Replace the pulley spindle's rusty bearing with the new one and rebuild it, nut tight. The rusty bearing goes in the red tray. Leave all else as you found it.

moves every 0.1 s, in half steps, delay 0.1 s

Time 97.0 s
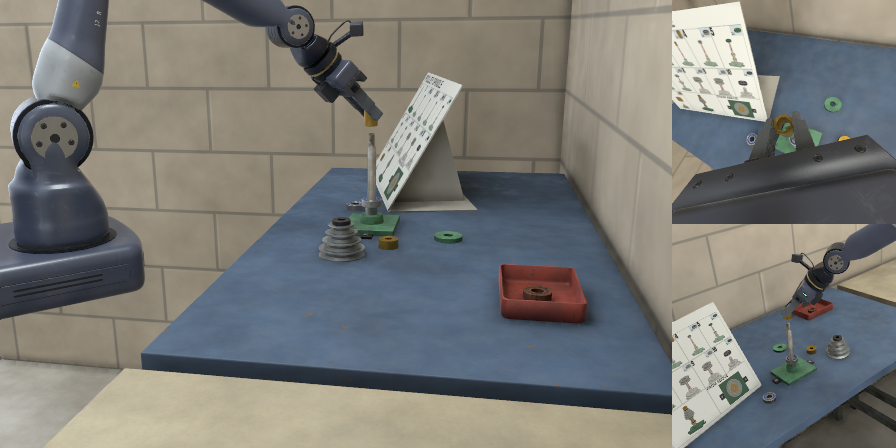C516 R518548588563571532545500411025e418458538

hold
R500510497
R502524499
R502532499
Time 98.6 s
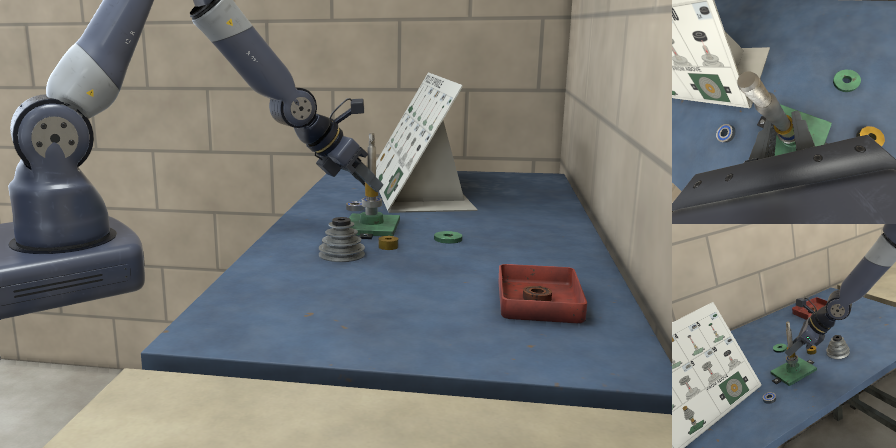C516 R518582588563570532545500411025e438470547

hold
hold
R499502498498500501517
hold
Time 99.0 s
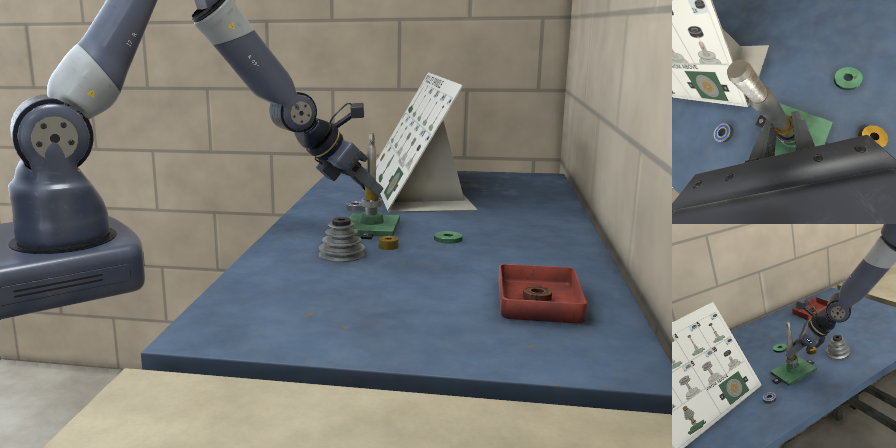C516 R518583588563570532545500411025e439471548

hold
R500498500
hold
hold
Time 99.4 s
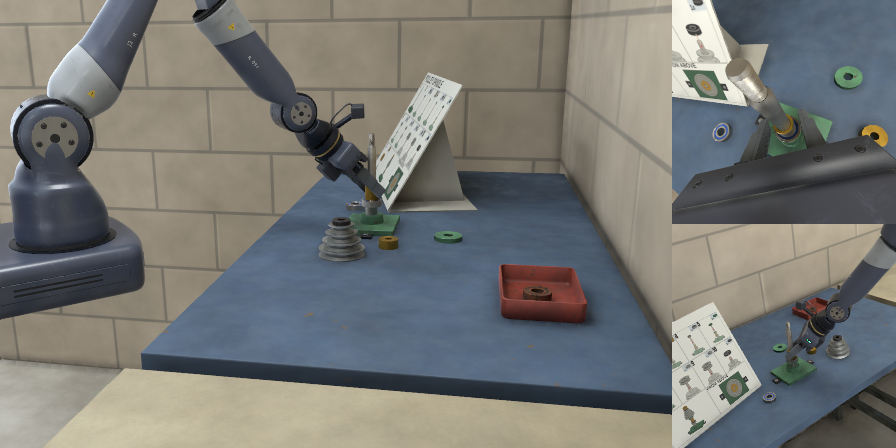C516 R518584588563571532545500411042e439471548

R494492495
R483480490
R464468491502498499514
R443458496502494499500
R431464516500490500500
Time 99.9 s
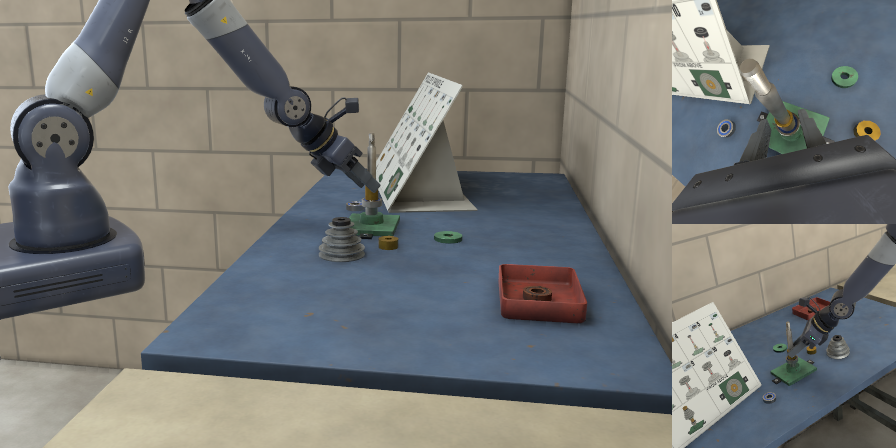C516 R515581587563571532545500411042e435468546

R426482544500484500500
R434502570500480500500
R455516585500480500500
R487528590501484502500
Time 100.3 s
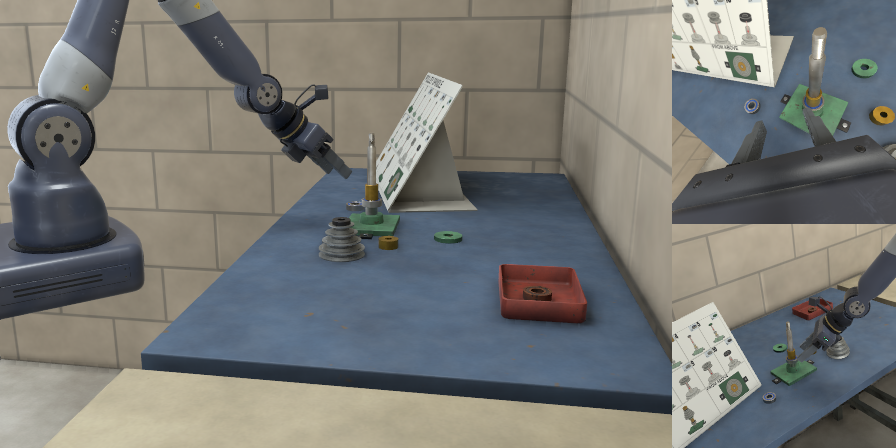C516 R499576596559570539555500417056e426463547

R516538589501486502500
R529544577500490500500
R530548564500494500500
R524546544
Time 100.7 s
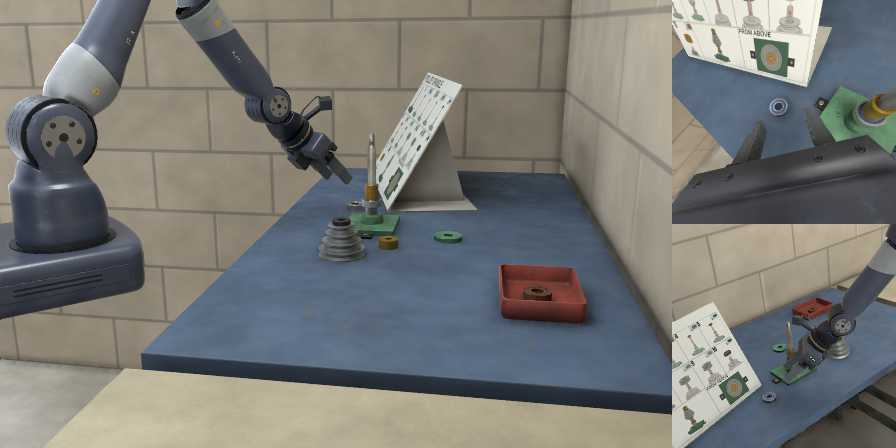C516 R501584615555571545564500423056e433471558

R512540521500498500500
R503526505
hold
R500500497
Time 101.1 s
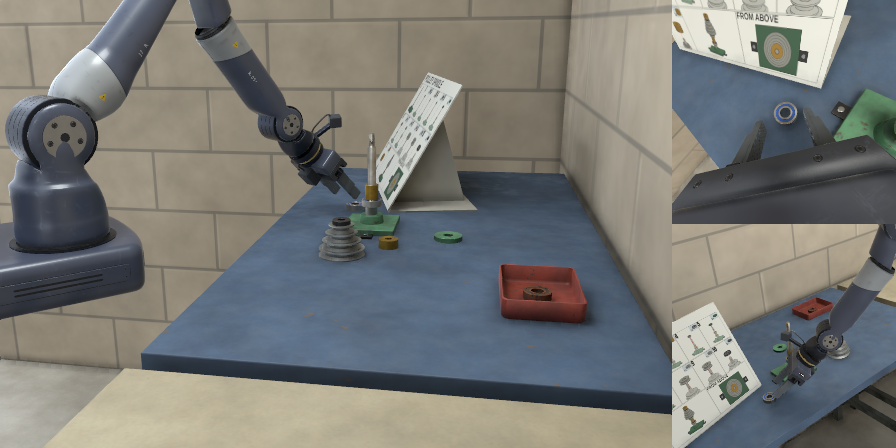C516 R504593621554571546565500424056e439479564

hold
hold
R507506503
R514516510
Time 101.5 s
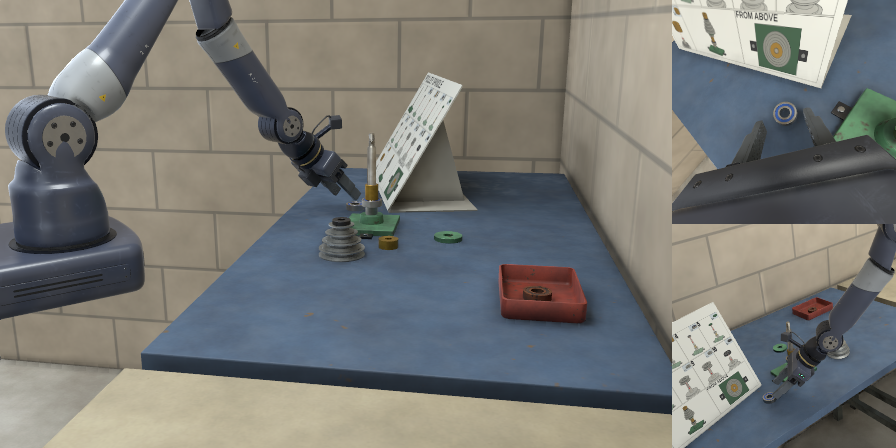C516 R504593621554571546565500424056e439479564

R519524513
R520524515
R516520513
R511514509
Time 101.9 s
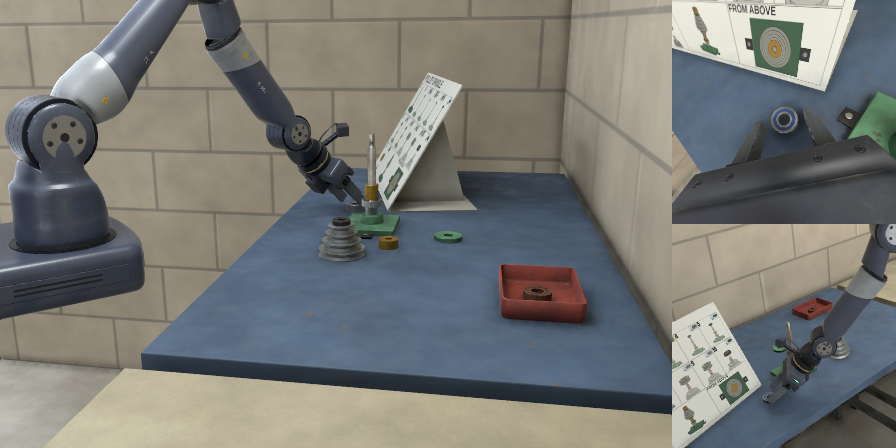C516 R508598624554571546565500424056e443484567

R505506504
hold
hold
R499498498502500499460
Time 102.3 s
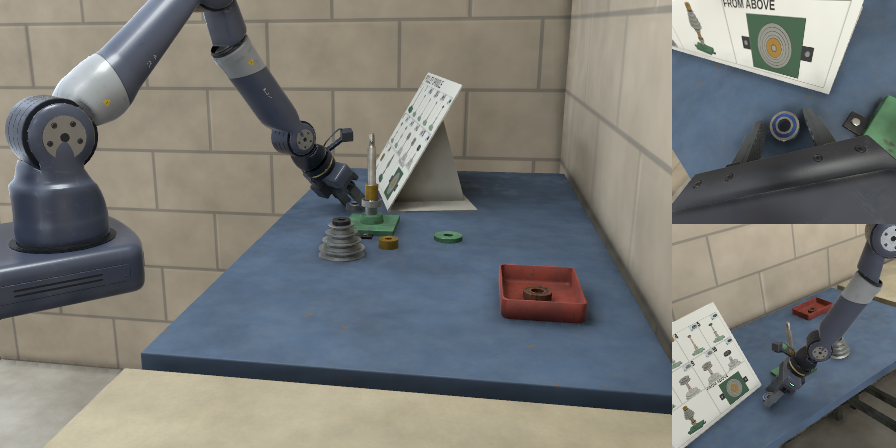C516 R510600625554571546565500424056e444486569

R499498498502500499460
R499498498500500500460
R499498498500500500460
R499498498500500500461
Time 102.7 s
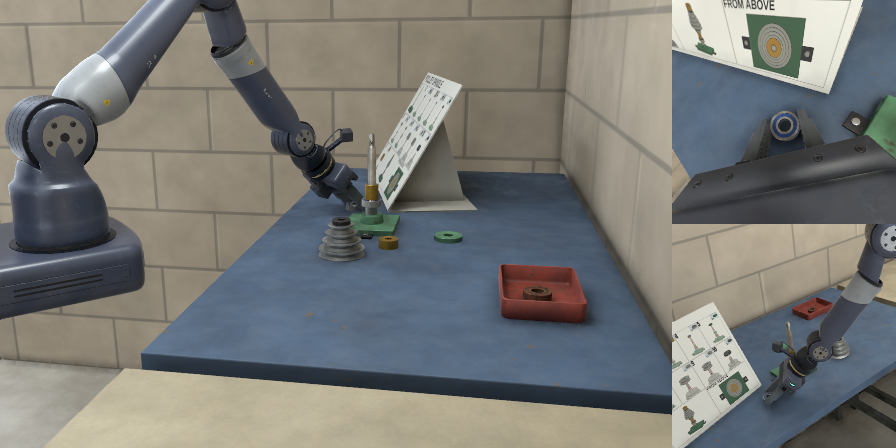C516 R510600625554571546565500424039e444486569

hold
R499494498
R500478497
R499458496
R501434487500502500500
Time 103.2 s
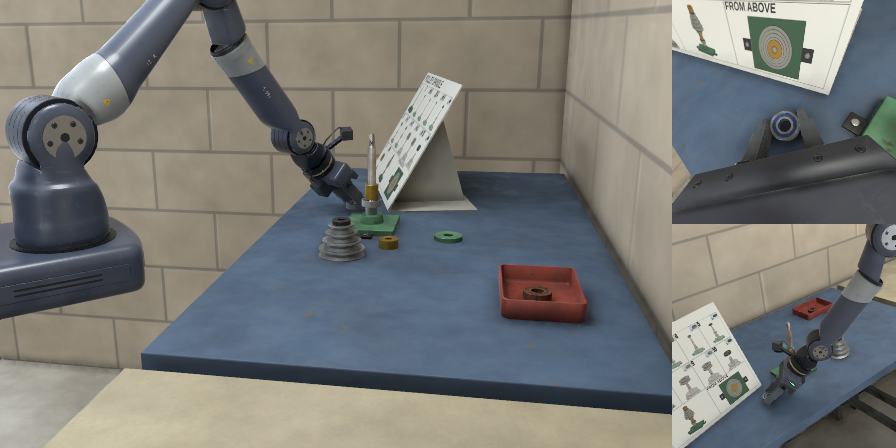C516 R510598625554571546565500424039e443485568

R502414479500504500500
R505402469500504500500
R507400461500506500500
R509400457500508500500
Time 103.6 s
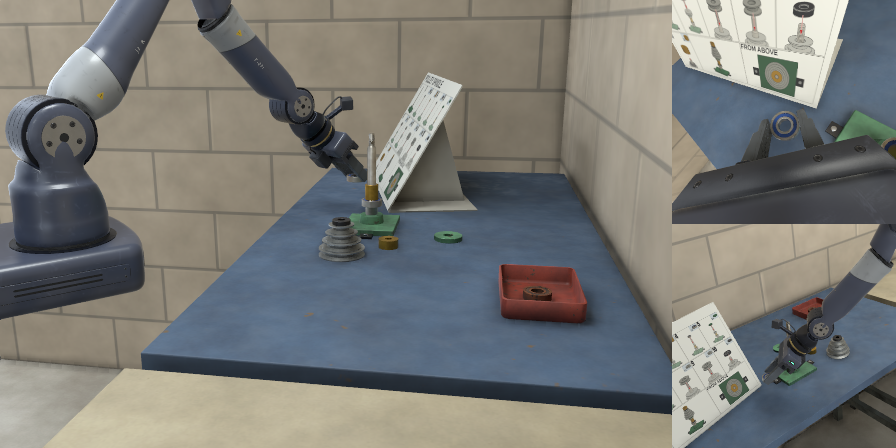C516 R510581621555571545563500422039e436474560

R510402454500508500500
R510406452500508500500
R511410446500510500500
R515424431500512500500
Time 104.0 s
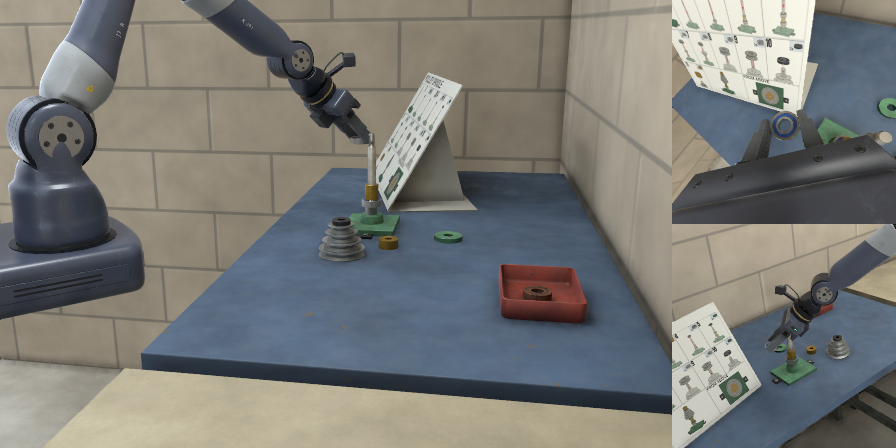C516 R512559612557571541558500419039e426464549

R518442414500516500500
R519472411500516500500
R517496420500516500500
R512518448
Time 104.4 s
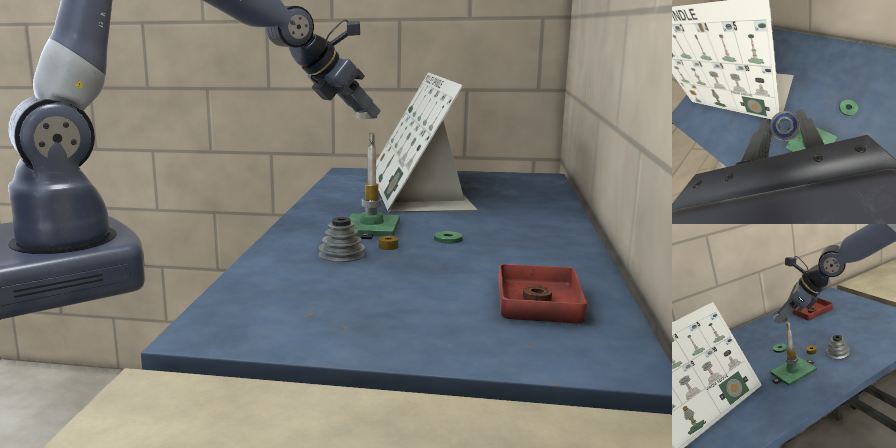C516 R516547595561571535550500413039e418459539

R506526477500504500500
R500518493499502498500
R499504498
hold
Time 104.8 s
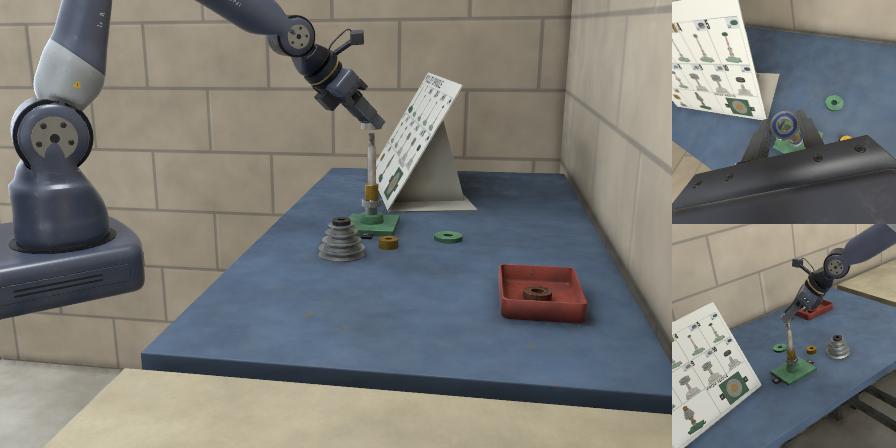C516 R518551588563571532545500411039e420459538

hold
R499512498
R499524498
R500534500
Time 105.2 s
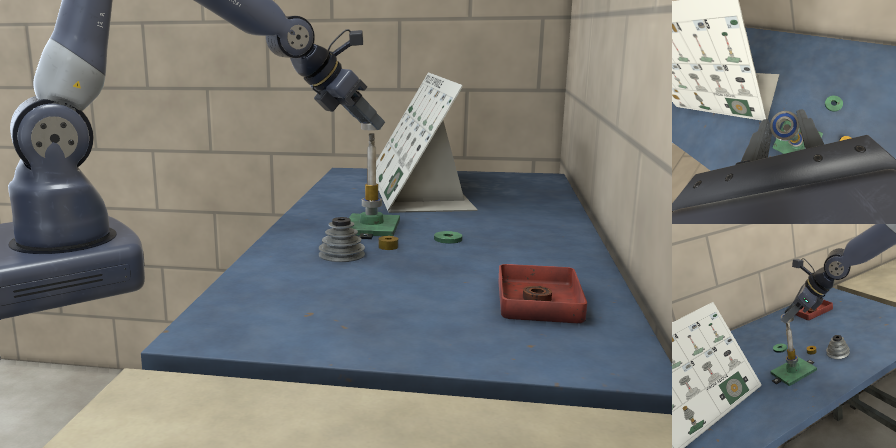C516 R518552588563570532545500411039e420459538

R500534500
R499538498
R499538498
R499548498
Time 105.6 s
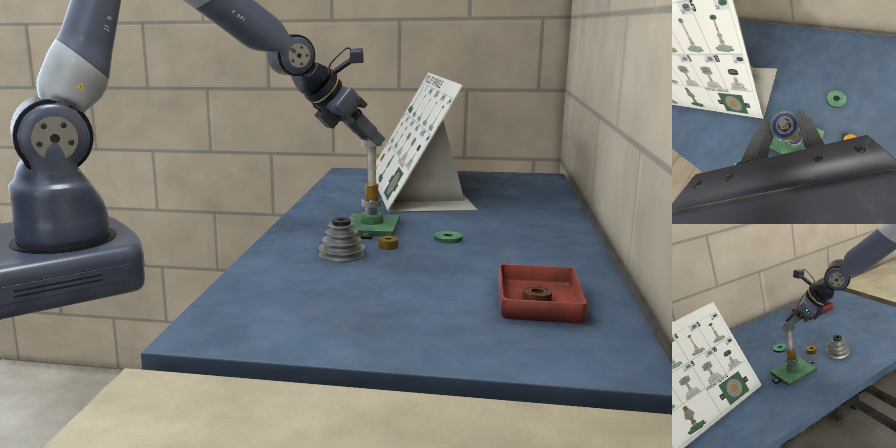C516 R518560588563570532545500411039e425461541

R499554498
R500558500
R500554500
R499540498
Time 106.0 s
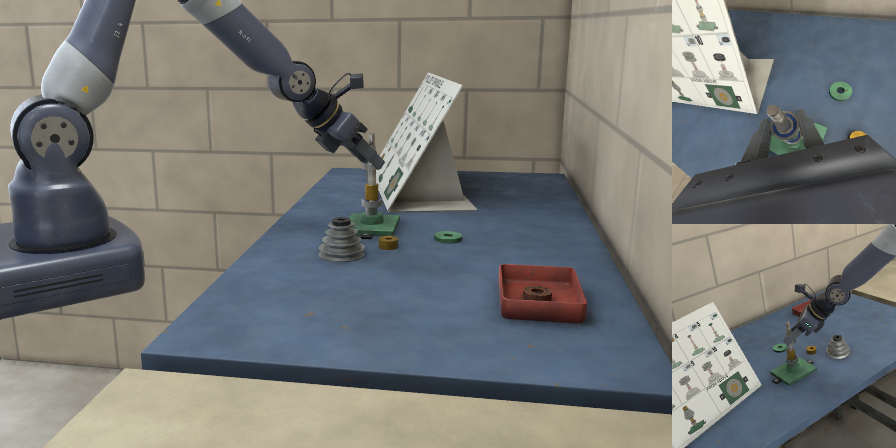C516 R518572588563570532545500411039e432465544

R499524498
hold
R499502498
R499500498
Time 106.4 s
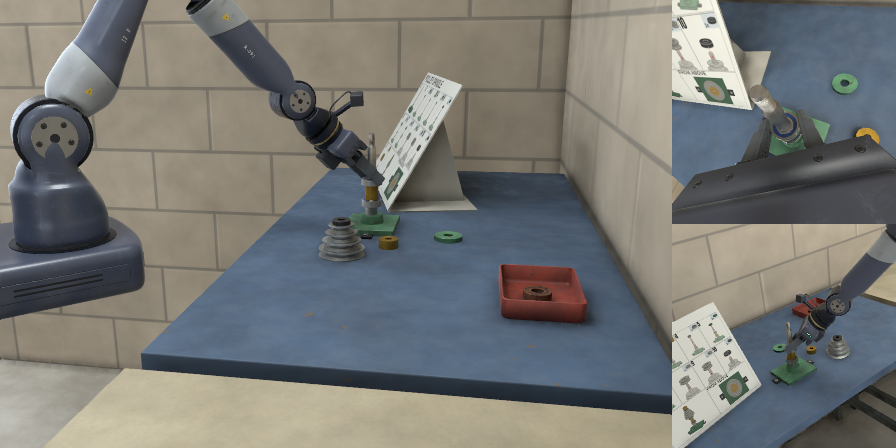C516 R518578588563570532545500411039e436468546

hold
R499500498501500502518
hold
R499500498500500500500
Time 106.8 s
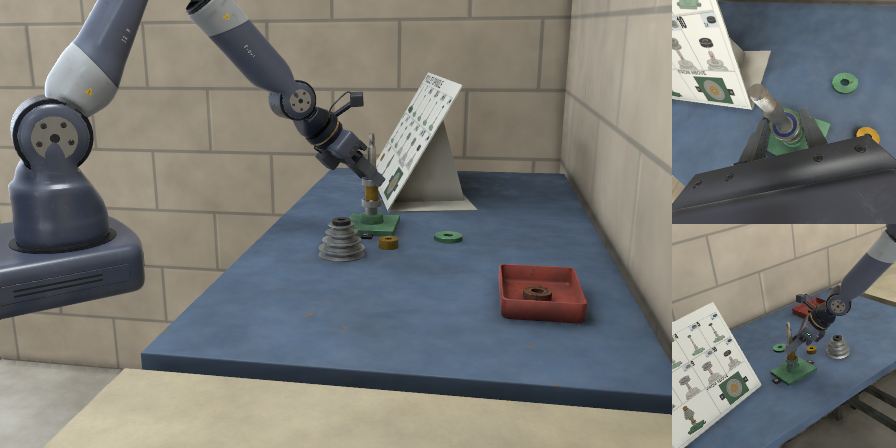C516 R518578588563571532545500411048e436468546

hold
R498496497
R488484494
R476472483500500500512
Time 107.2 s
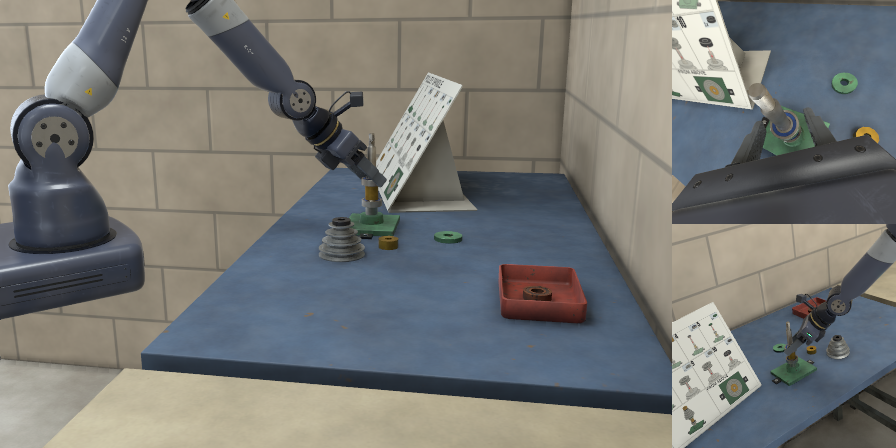C516 R517578588563571532545500411057e436468546

R467460460500504500500
R468460437500510500500
R497480419500516500500
R534508415500518500500
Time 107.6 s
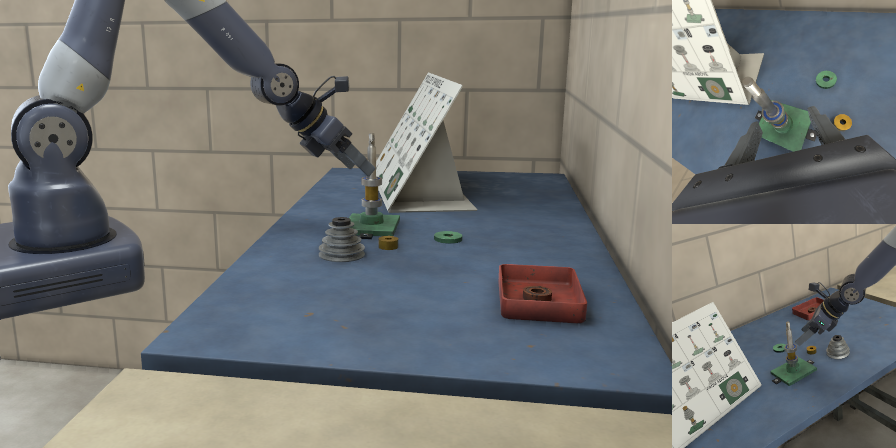C516 R511571580564571530542500409069e427462540

R568530440500516500500
R589542467500512500500
R599548482500510500500
R596546487500508500500
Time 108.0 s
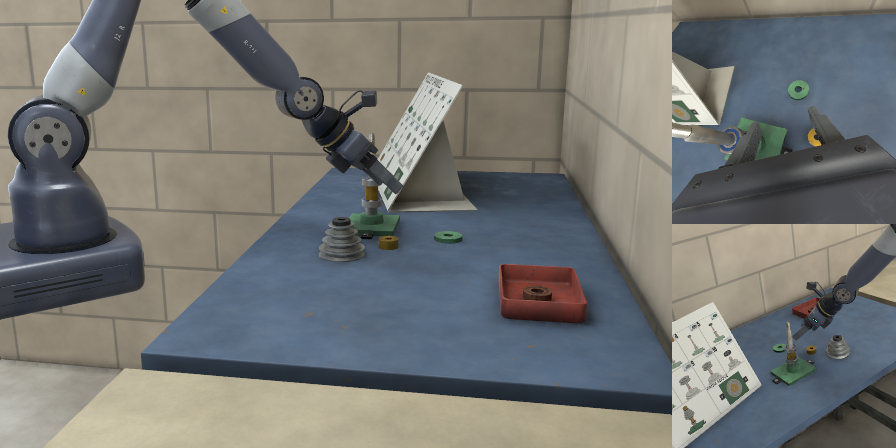C516 R527578567567571521530500405069e436467538

R587550488500506500500
R571552490500504500500
R544548494
R519538496502502499500
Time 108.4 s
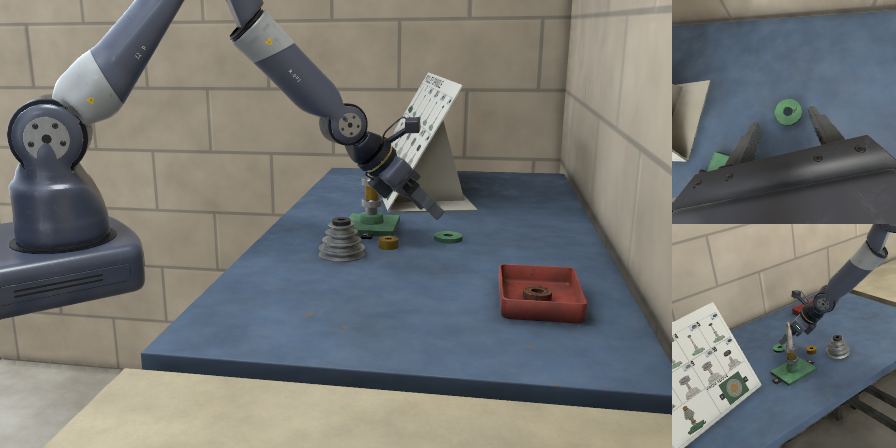C516 R544589565568571518526500403069e452479540

R503520498
hold
hold
R500498500
R500500500
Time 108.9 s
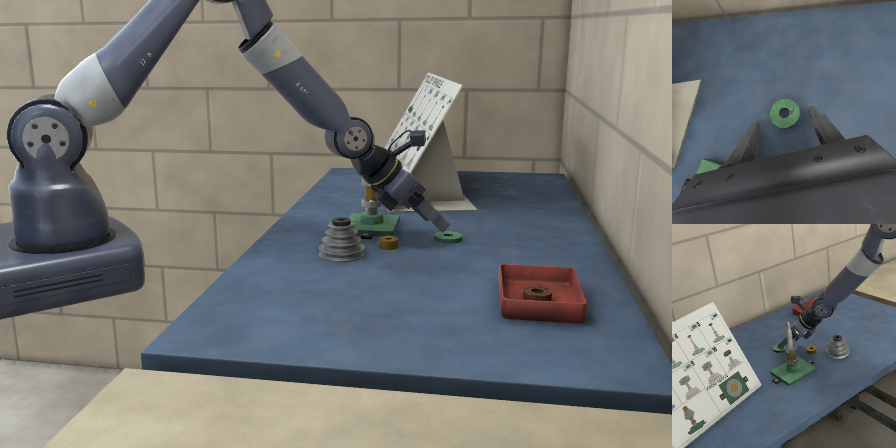C516 R546593565568571518525501403069e456483540

R508506501
R518514505
R525522507
R525524507
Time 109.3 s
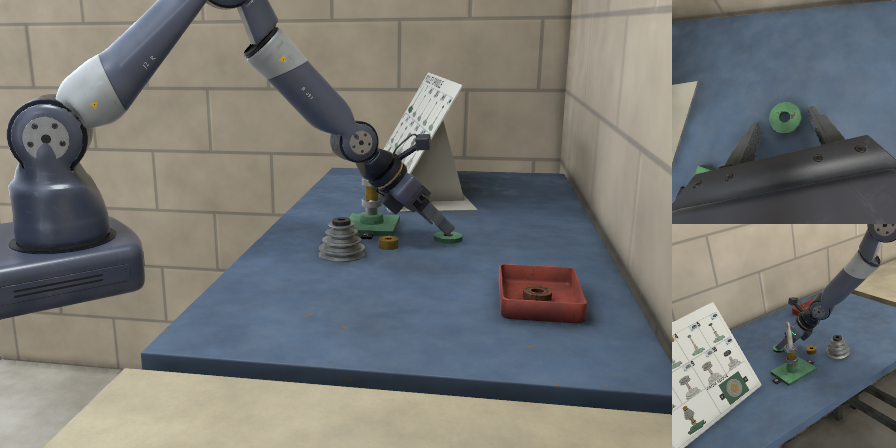C516 R548596565568571518525501403069e458486541

R521520505
R514514502
R506506501
R500500500
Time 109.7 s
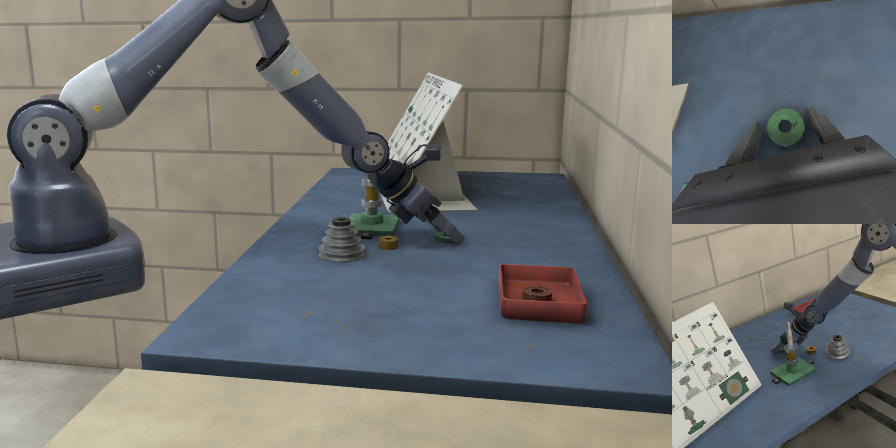C516 R553600567568571518525501403069e462491542

hold
R499498498499500498460
R499498498499500498460
R499498498500500500460
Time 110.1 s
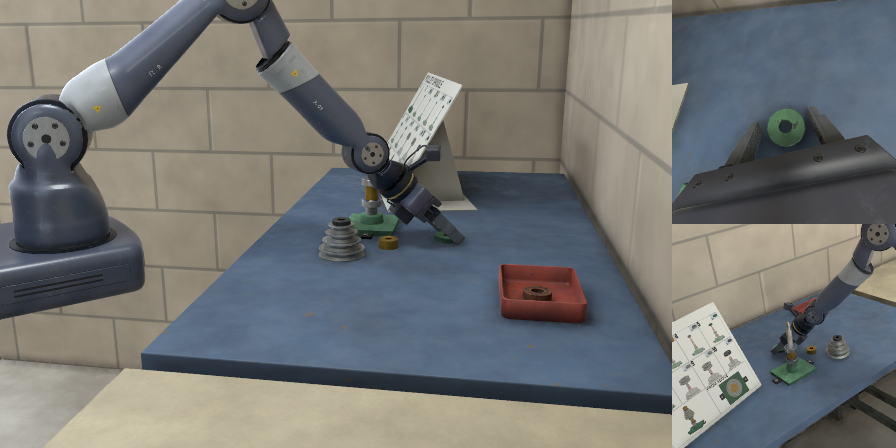C516 R553600567569570518526500403064e462491542

R499498498500500500460
R499498498500500500460
R499498498500500500490
R499496498500500500490
R497482500500500500490
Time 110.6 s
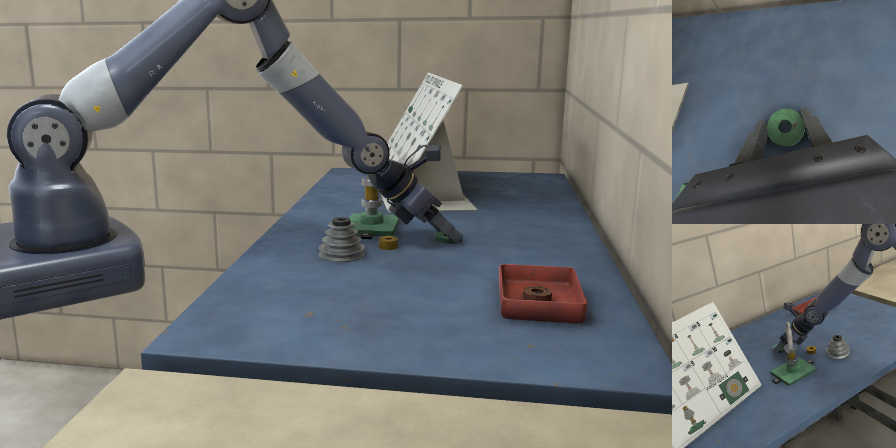C516 R553600567568571518526500403050e462491542

R496462501
R487440499
R477422499
R464414501500498500500
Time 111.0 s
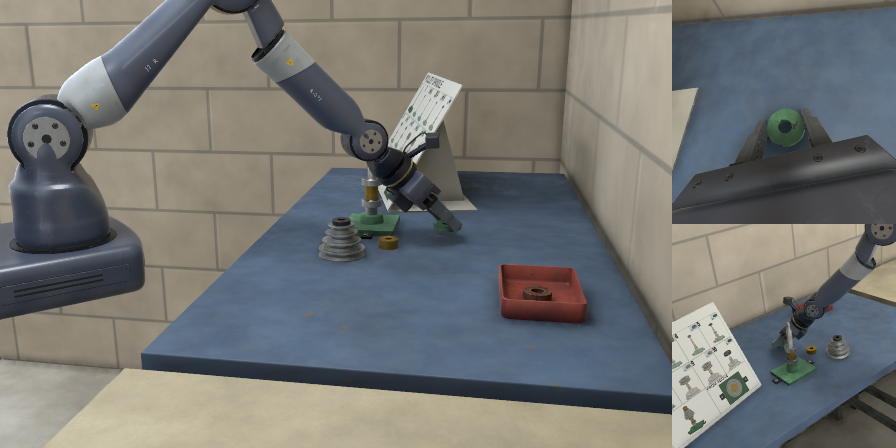C516 R552592567568571518526500403050e458486541

R454414500
R450414501500496500500
R447414501
R445416502500496500500
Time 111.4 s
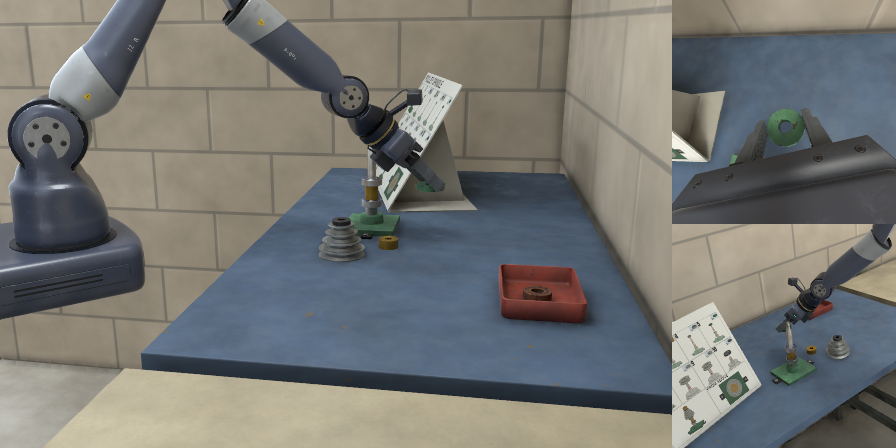C516 R543574567568571519527500404050e444472538

R446416506500496500500
R444420517500494500500
R443428530500492500500
R443442552500486500500
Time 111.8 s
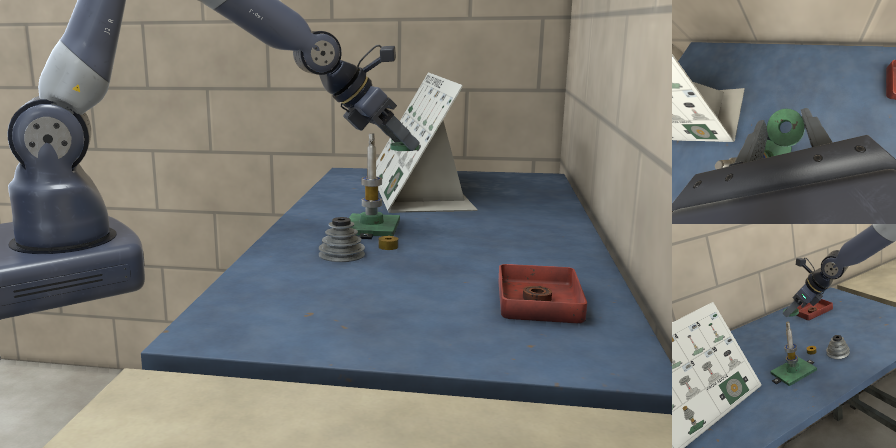C516 R531556569568570522530500405050e428462535

R450462569500482500500
R459484575501482502500
R469504568501486502500
R483520541500492500500
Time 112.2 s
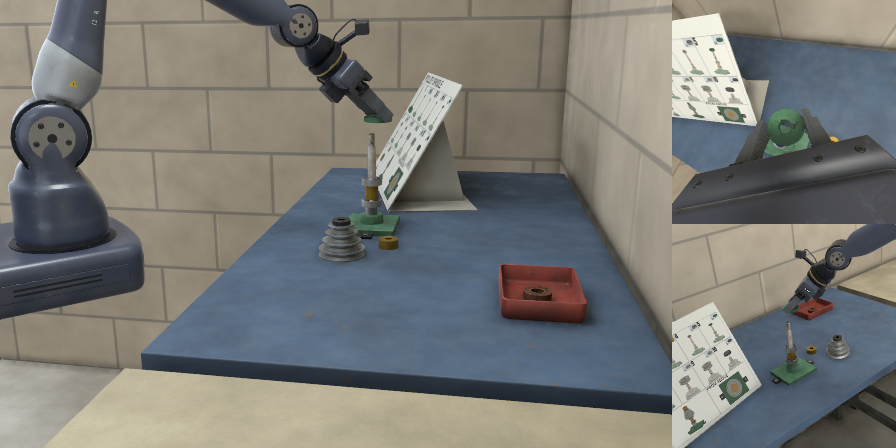C516 R521547581565570528540500408050e418458536

R493526517500496500500
R500516503
hold
hold
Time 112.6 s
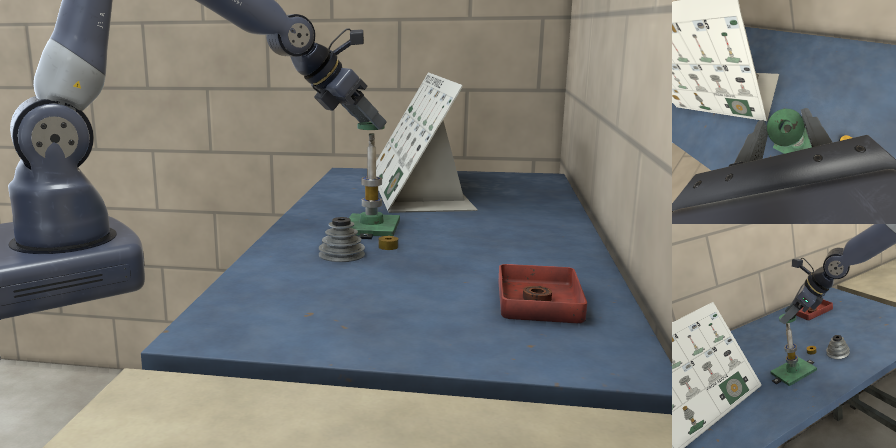C516 R518551588563571532545500411050e420459538

R499498498
R499500498
R500510500
R500522500
R500528500
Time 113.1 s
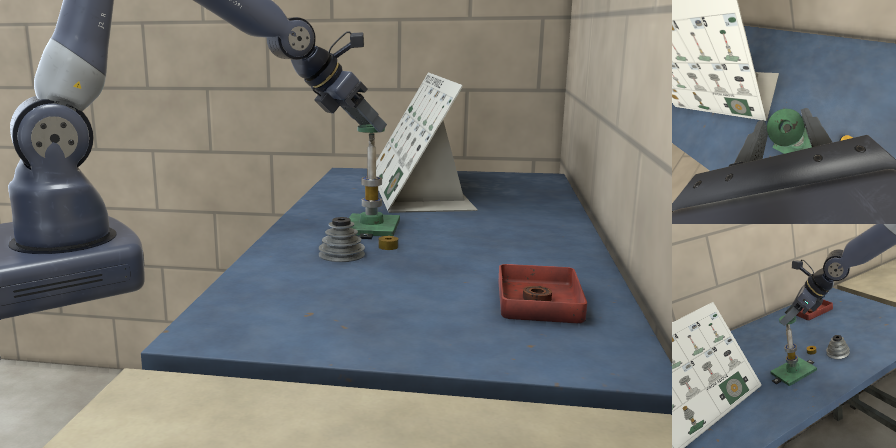C516 R518552588563571532545500411050e420459539

R499532498
R499536498
R500536500
R500540500
